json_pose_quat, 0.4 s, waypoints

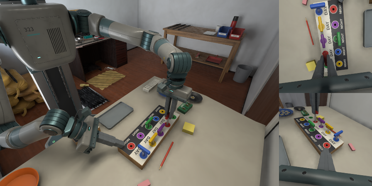R 674 6 832, 47 62 -63, 80 -60 0, 0. L 741 243 884, 0 0 -100, -99 -14 0, 11. Camera 964 -175 1343, -57 57 -59, 70 71 1
{"right": {"position": [0.674, 0.006, 0.832], "rotation": [0.190, -0.808, -0.402, -0.386], "gripper": 0.000}, "left": {"position": [0.741, 0.243, 0.884], "rotation": [0.000, 0.754, -0.657, -0.002], "gripper": 0.011}}

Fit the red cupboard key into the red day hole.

{"right": {"position": [0.674, 0.006, 0.825], "rotation": [0.188, -0.811, -0.403, -0.379]}, "left": {"position": [0.742, 0.243, 0.871], "rotation": [-0.001, 0.754, -0.657, -0.002], "gripper": 0.000}}
